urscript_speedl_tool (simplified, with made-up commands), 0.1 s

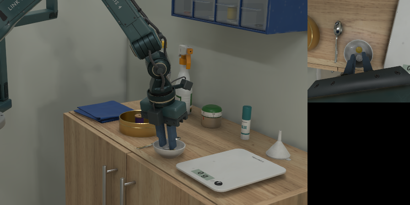R 47 470 1229, 14 97 20, 80 0 -59, 20. Camera 508, 1 28 96, 100 -2 0

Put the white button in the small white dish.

speedl(in_tool([-0.006, -0.002, 0.022, 0.00, 0.00, 0.00]), a=5)
rq_move(255)
